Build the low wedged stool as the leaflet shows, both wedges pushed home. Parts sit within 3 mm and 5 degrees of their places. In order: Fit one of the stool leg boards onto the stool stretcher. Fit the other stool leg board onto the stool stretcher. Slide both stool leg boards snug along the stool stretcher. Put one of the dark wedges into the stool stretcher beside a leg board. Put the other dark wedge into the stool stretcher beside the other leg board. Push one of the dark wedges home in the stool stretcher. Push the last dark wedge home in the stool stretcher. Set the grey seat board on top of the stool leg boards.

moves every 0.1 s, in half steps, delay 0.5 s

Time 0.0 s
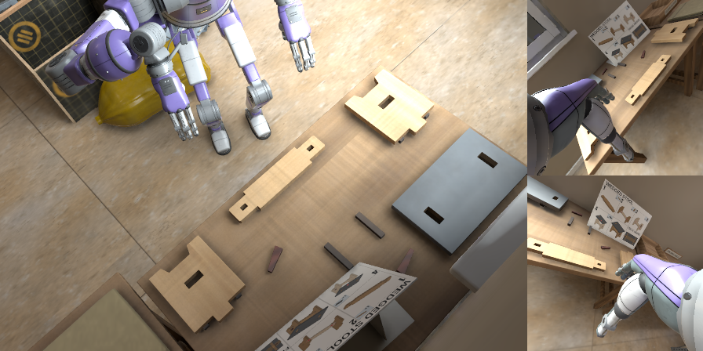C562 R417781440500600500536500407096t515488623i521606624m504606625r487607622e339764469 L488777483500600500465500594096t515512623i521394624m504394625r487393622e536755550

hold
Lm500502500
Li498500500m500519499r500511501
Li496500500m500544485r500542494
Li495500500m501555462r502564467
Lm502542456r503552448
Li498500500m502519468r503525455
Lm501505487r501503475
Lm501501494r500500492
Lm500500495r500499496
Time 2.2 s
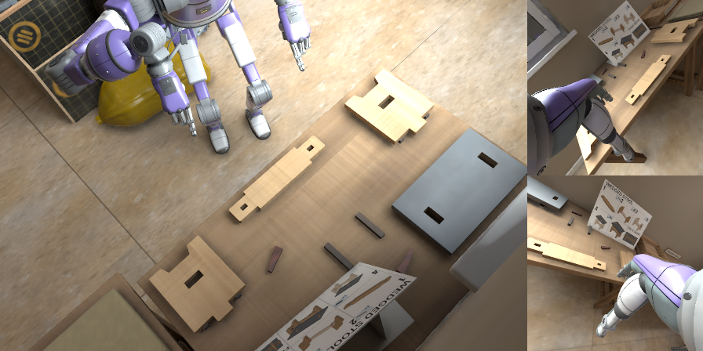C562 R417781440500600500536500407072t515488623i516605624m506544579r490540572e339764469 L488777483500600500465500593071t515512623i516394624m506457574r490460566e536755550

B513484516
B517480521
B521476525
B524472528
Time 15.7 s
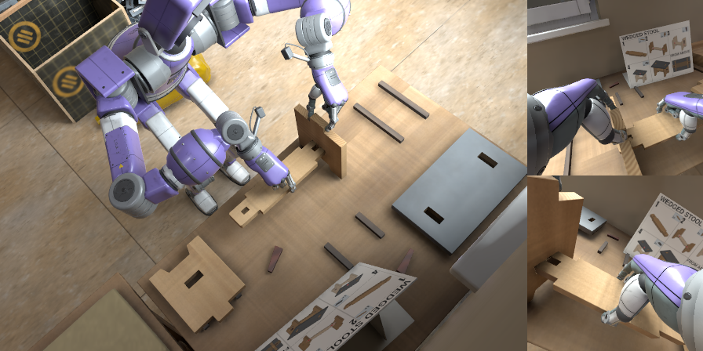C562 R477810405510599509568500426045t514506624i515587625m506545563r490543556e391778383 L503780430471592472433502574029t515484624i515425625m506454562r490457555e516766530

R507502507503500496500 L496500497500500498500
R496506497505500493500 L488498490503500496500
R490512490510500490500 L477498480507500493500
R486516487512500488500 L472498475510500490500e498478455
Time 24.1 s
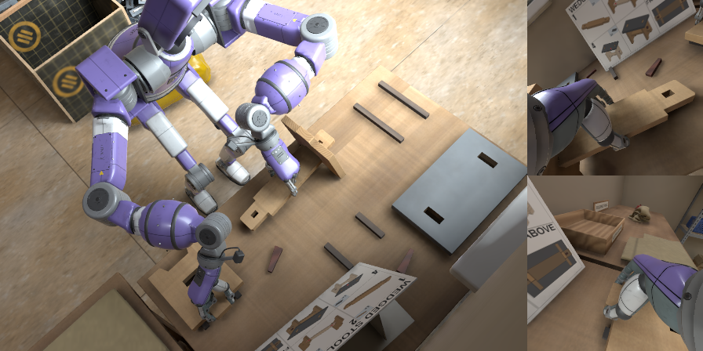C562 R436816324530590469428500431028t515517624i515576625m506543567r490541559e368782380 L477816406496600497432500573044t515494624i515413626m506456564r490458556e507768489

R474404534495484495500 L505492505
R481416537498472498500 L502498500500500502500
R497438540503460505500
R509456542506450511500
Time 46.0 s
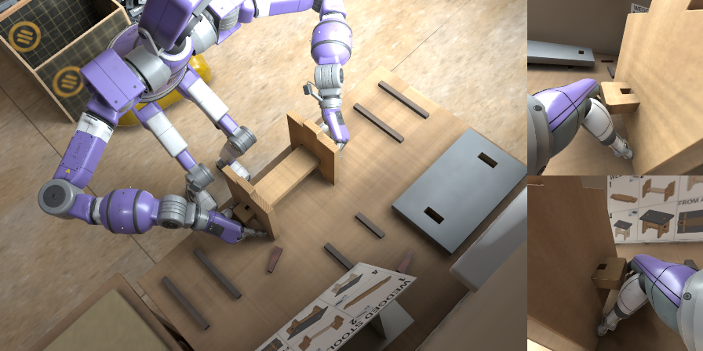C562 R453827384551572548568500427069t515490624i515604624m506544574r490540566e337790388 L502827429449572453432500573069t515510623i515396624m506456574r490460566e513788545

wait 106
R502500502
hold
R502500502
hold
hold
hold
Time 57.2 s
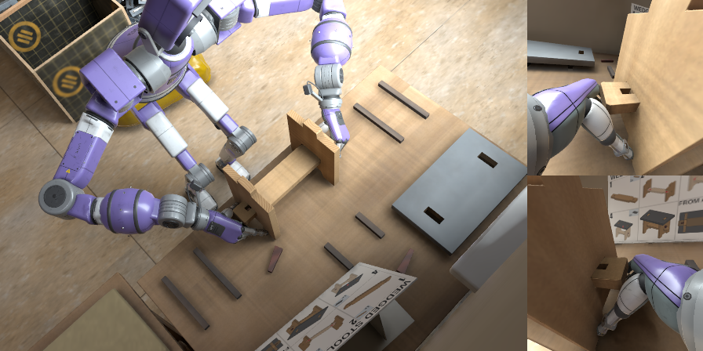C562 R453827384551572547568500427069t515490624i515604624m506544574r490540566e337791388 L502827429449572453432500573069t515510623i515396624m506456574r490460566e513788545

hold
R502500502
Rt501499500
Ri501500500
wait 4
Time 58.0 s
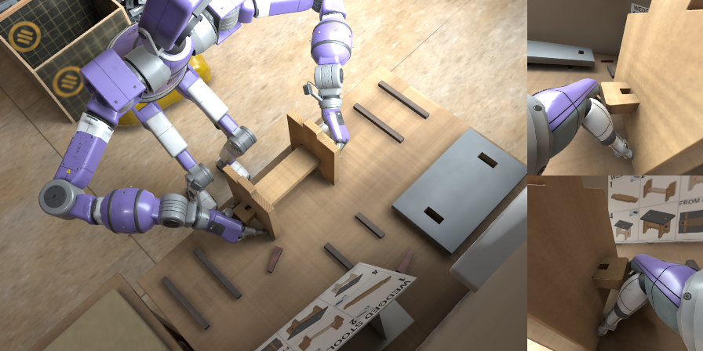C562 R453827384551572547568500427069t515490624i515604624m506544574r490540566e337791388 L502827429449572453432500573069t515510623i515396624m506456574r490460566e513788545

Rt500501500
hold
hold
hold
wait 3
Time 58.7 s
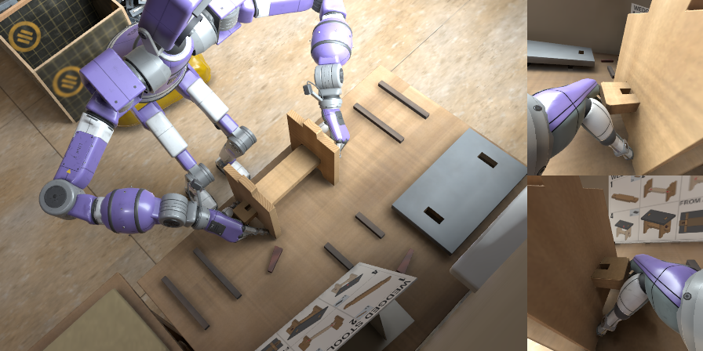C562 R453827385551572548568500427069t516490624i516604624m506544574r490540566e337791388 L502827429449572453432500573069t515510623i515396624m506456574r490460566e513788545

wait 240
R488488488496500501500t499509501i499490501 L514488513t500491501i500510501
R472476473491500504500t499514501i499484501 L530472528500500498500t500486501i500515501
R454462451478504510500t500514501i500484501e470462509 L548456547501498492500t500485501i500515501
R444452439463508514500t500511500i500487500 L556446559503494484500t500488500i500513500
R452430449451516511500t500512500i500487500 L548434561504488468500t499488500i500513500
R472410475451520503500t500512500i500488500 L526428549504482454500t500487500i500512500
R490392500458518494500t500511500i500489500 L505408529501478451500t500488500i500512500
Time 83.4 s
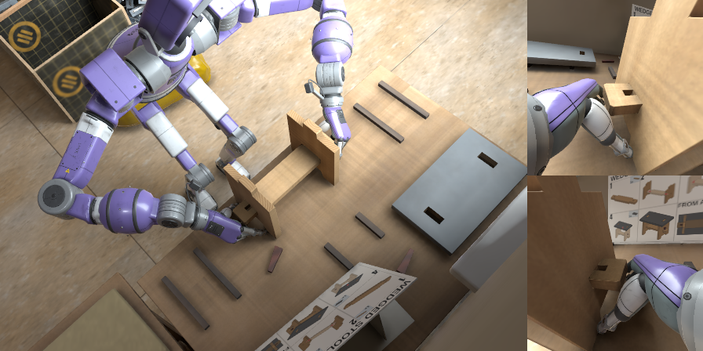C562 R451825382550574545568499427057t515498624i515595625m506544574r490540566e335789389 L505824432450572453432500573057t516503624i515405625m506456574r490460566e512786548

R503386517469514492500t500509500i500495500 L492388513498478457500t500490500i500505500
R509382528479510492500t500499500i500499500 L485378503496482467500t500502500
R512384533487506494500t500503499i500494499m500500499 L487380502496488477500t500498499i500506499m500500499e512468480
R514388535492504497500t500501500i500498500m500500501e545476476 L491382503497492483500t500499500i500502500m499500500
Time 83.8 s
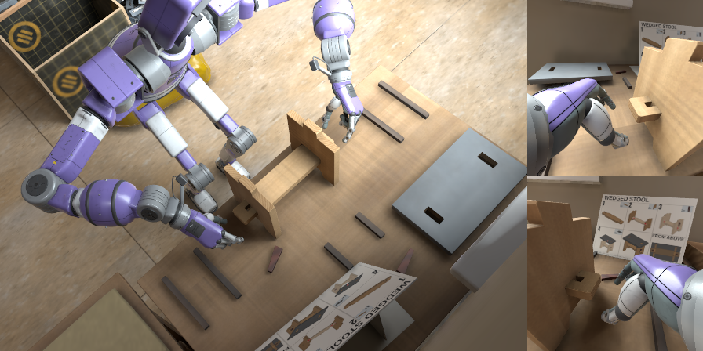C562 R441811371547587515561480423033t515513625i515578625m506544574r490540566e329781391 L515811444471582451427514567033t515487625i515422625m506456574r490460566e508780559

R513396531496502497500t500503500i500498500m500500501 L493390503498496489500t500495499i500503499m500500499
R510422524t501510499i501492499m500500498r500500499 L495418503499498494500t501488498i501509498m500500498r500500498
R507448516500500500500t500502500i500499500m500500499r500500501 L498446502t500499500i500500501m500500501r499500500
R504472509t500508499i500493499m500500499r500500499 L500470500t500494499i500505499m500500499r500500499
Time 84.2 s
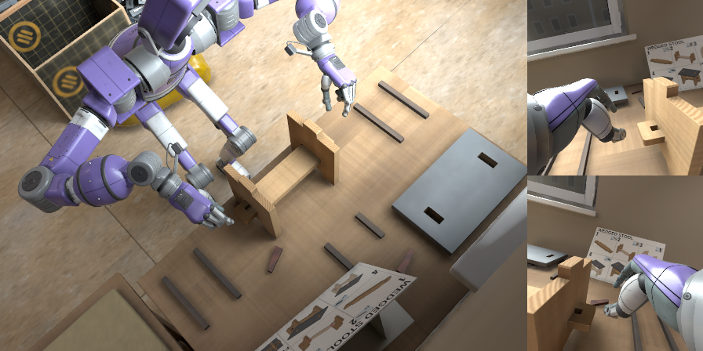C562 R442789374552585496553464424025t515518625i515573625m506544574r490540566e330779390 L514790446497585448425533557024t515481625i515427625m506456574r490460566e509776559

Rt499497501i499505501m500500501r500500501 Lt499504501i499495501m500500502r500500501
Rm500500501
hold
Rt500499500
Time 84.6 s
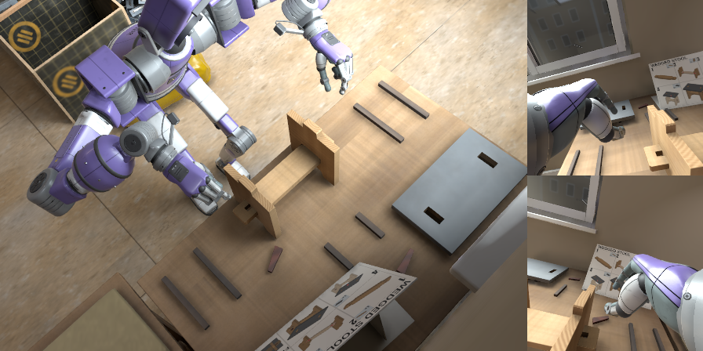C562 R445769380553584493552461424014t516525624i516566625m506543573r490540565e341773385 L513769446505584447426539555012t516473623i516435624m506457573r490460565e511769553

hold
hold
R500502498
hold
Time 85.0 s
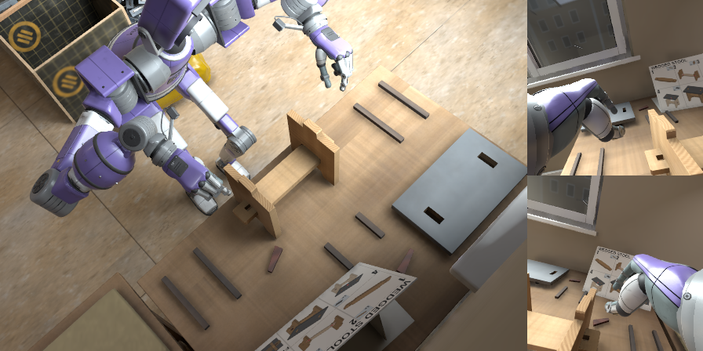C562 R445768381553584493552461424018t515523625i515570625m506543574r490540566e342773385 L513767446505584447426539555017t515476624i515430625m506457574r490460566e511768552

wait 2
B501502496
B505506485
B510512469
R502500498 B516517454
B521521442
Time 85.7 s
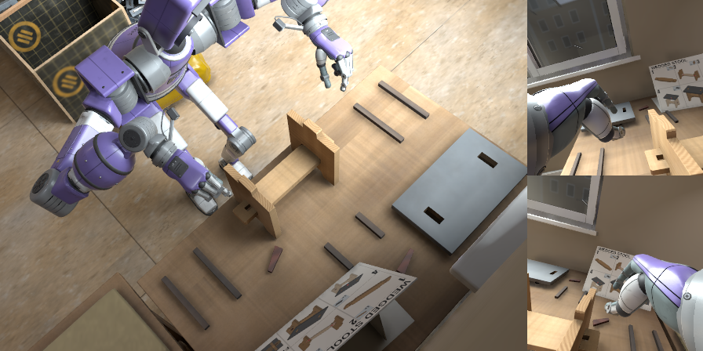C562 R445768380553584493552461424019t515523625i515571626m506543574r490540566e342773385 L513767446505584447426539555018t515477624i515430625m506457574r490460566e511768552

B525525433
B525526430
B525526429
B524524433
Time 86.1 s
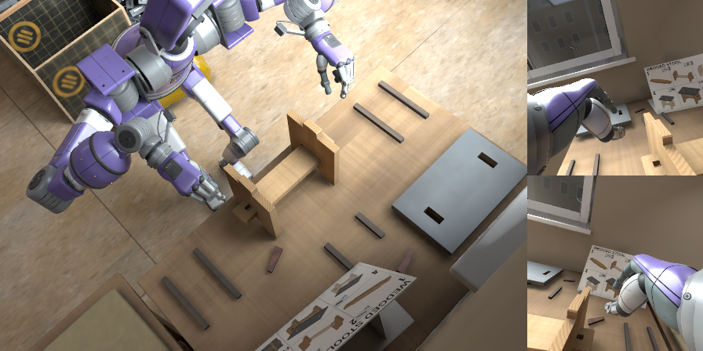C562 R441768377553584490547461421019t515523625i515571626m506543574r490540566e339773387 L513767439502584446429539559018t515477624i515430625m506457574r490460566e516768547

B521521442
B516517454
B510511469
B505505485
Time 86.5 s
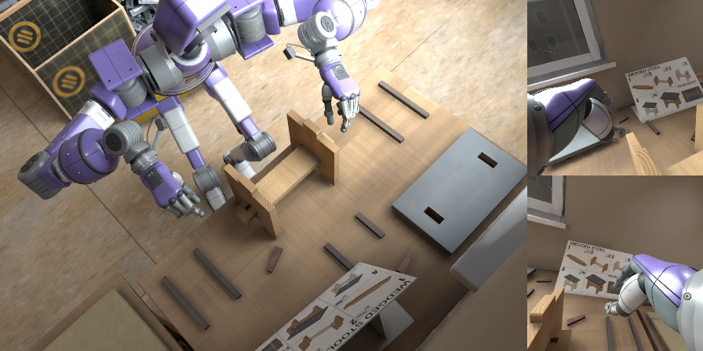C562 R429768368550584480531461413019t515523625i515571626m506543574r490540566e331773397 L512767415491584447442539572018t515477624i515430625m506457574r490460566e535768522

hold
hold
hold
hold
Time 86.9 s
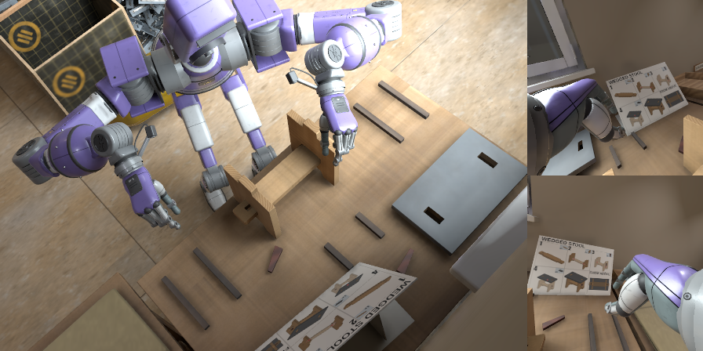C562 R417768363546584472516461409019t515523625i515571626m506543574r490540566e325773410 L507768394482584449455539580018t515477624i515430625m506457574r490460566e548768492

hold
R512494502498494498500t500501500i500499500 L516512489508490499500t500502500i500498500
R528486505497486495500 L535528474516478499500
R545478510495474493500 L553550453527468499500
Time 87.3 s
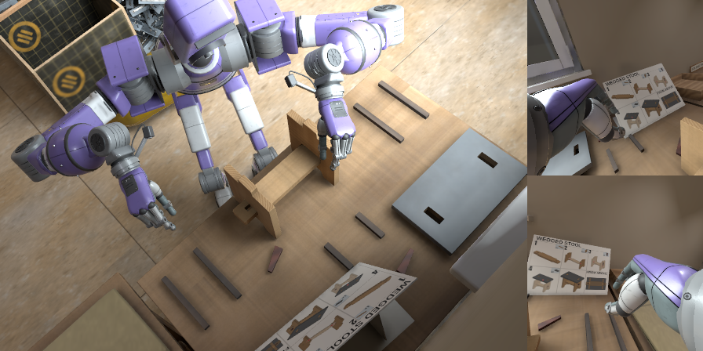C562 R416768363546584472515461409019t515523625i515571626m506543574r490540566e324773410 L506767394482584449456539581018t515477624i515430625m506457574r490460566e549768491

R560470517494466491500 L566570439533462498500
R571466523492458488500 L571582432537460497500
R577464526490454486500 L574586430535462496500e476502418
R576464528492454486500 L572586430533466498500
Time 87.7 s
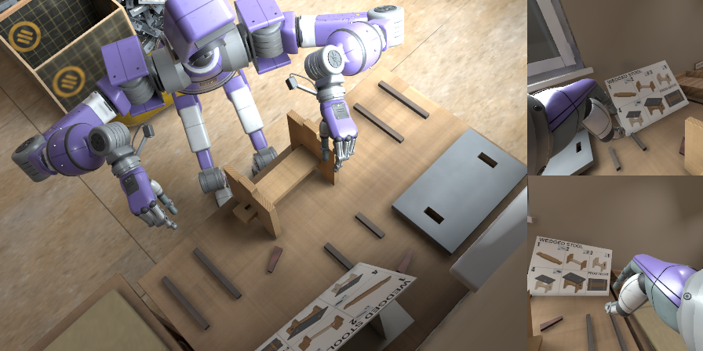C562 R419766363548583473519460410018t515524625i515570626m506543574r490540566e325773409 L510770392486587453450535579020t515478624i515428625m506457574r490460566e548768488

R576464530494454487500 L574584430529470499500
R578462530495454485500 L576586430527474499500
R576464530495454483500 L577586433525478498500
R570468531497458485500e556506470 L579582435518484499500
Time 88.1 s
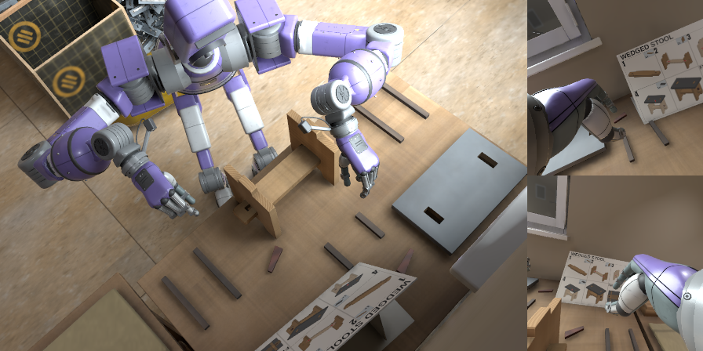C562 R434759368561578484540453421018t515524625i515570626m506543574r490540566e331774404 L525787379497597475430516569021t515478624i515428625m506457574r490460566e545769471

R558472527498464487500 L576574441510490500500
R543478522498474489500 L560558458504494499500
R528486515499484494500 L544538471
R513494508501492496500 L523518484
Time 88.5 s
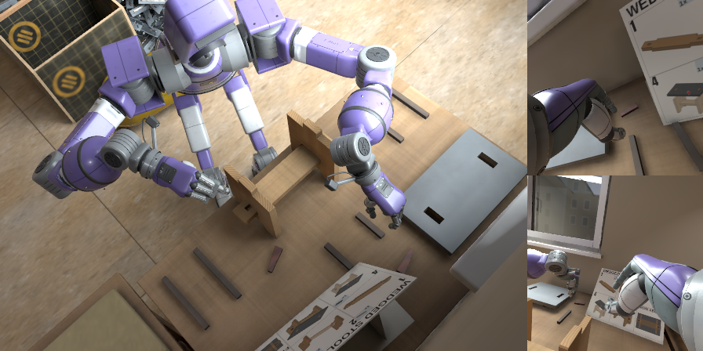C562 R449752375569572501557446438018t515524625i515570626m506543574r490540566e339776398 L539802367500600493419504558021t515478624i515428625m506457574r490460566e539771459

R504498503500498498500
hold
hold
L500518500
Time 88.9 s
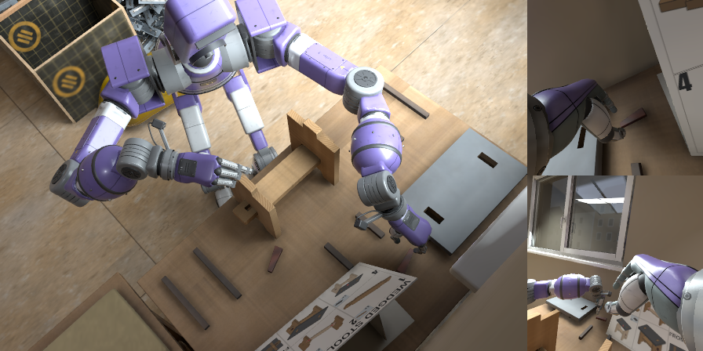C562 R460746381573566517565440454017t515524625i515570626m506543574r490540566e352777392 L554817356499600501415499552021t515478624i515428625m506457574r490460566e529776444

L500536500
L500544500e502514502
L500538500498500500500
L500532500
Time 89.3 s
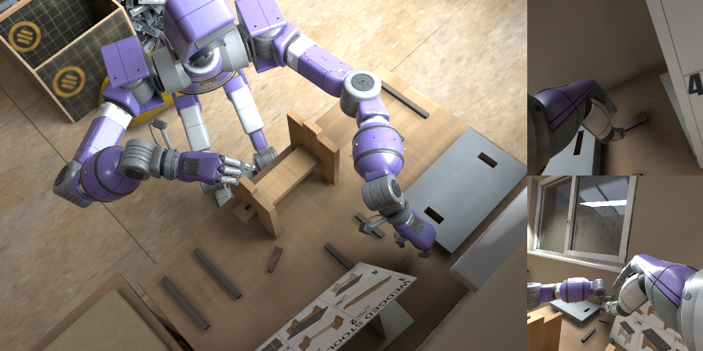C562 R461746381573566518565440454017t515524625i515570626m506543574r490540566e352777392 L555818356500600500415500552021t515478624i515428625m506457574r490460566e529776444

L500526500
L498514498
hold
L500500500
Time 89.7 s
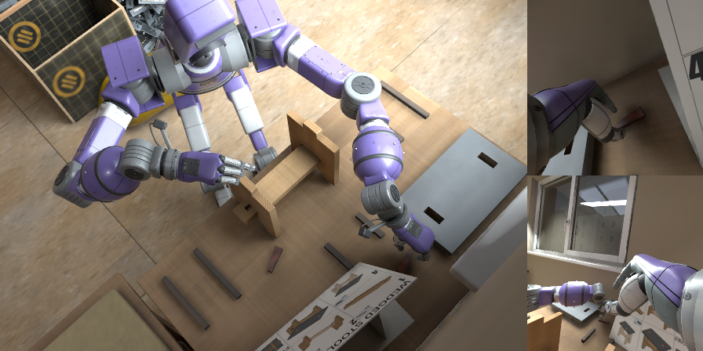C562 R461746381573566518565440454017t515524625i515570626m506543574r490540566e352777392 L555825355500600500415500552021t515478624i515428625m506457574r490460566e529779444

hold
hold
hold
Lt500495500i500504500
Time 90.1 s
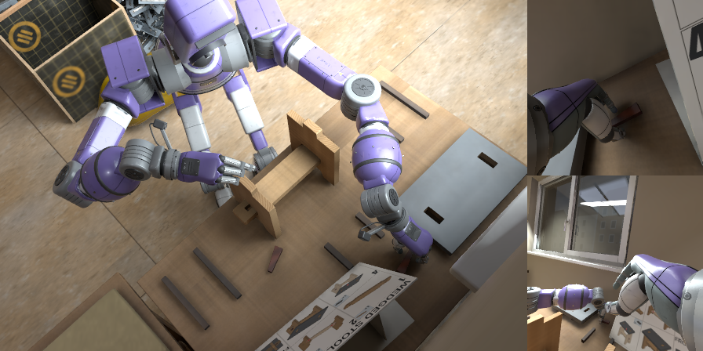C562 R461746381573566518565440454017t515524625i515570626m506543574r490540566e352777392 L555829355500600499415500552021t515478624i515428625m506457574r490460566e529781445

hold
Li500504500
Lt500496500i500504500
Lt500497500i500504500
Lt500497500i500504500
Lt500497500i500505500
Lt500496500i500505500
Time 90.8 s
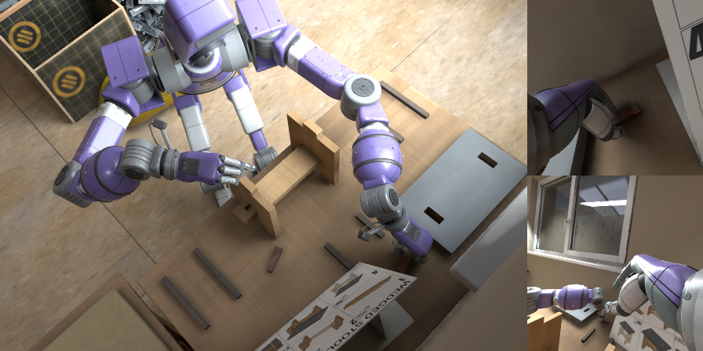C562 R461746381573566518565440454017t515524625i515570626m506543574r490540566e352777392 L555829355500600500415500552015t515474624i515431625m506457574r490460566e529781445

Li500505500
Lt500497500i500505500
Lt500496500i501505500
Lt500499500i500502500
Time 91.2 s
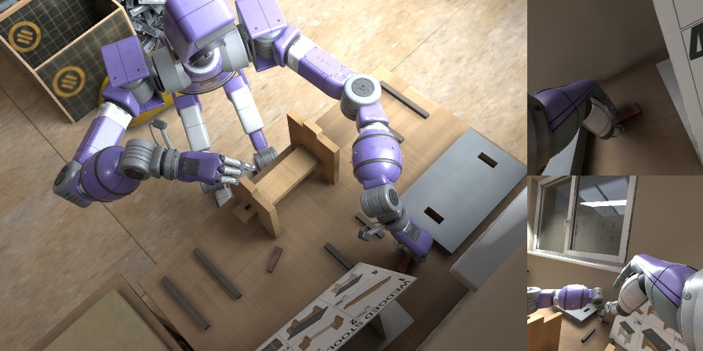C562 R461746381573566518565440454017t515524625i515570626m506543574r490540566e352777392 L555829355500600500415500552009t515470624i516436625m506457574r490460566e529781445

Lt500493498i501507497m500500499r500500499
Lt501487496i502513495m500500497r500500497
Lt502483494i503516493
Lm500500497r500500497
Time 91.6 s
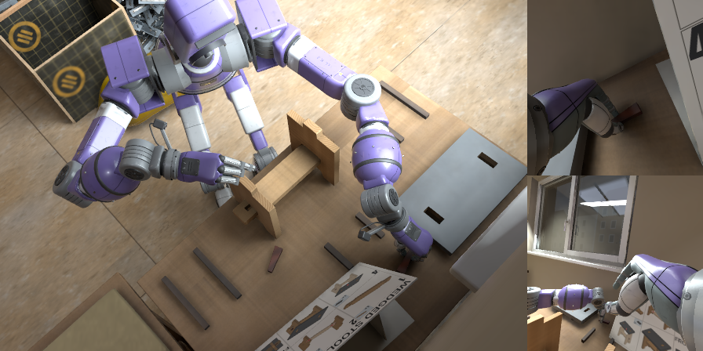C562 R461746381573566518565440454017t515524625i515570626m506543574r490540566e352777392 L555829355500600499415500552004t515467625i516441626m506457574r490460566e529781445

Lt502483494i503516494m500500497r500500497
Lm500500497
L498488500500504502500m500500497r500500497
L498466502497510504500
L489436504495520507500m500500497r500499497
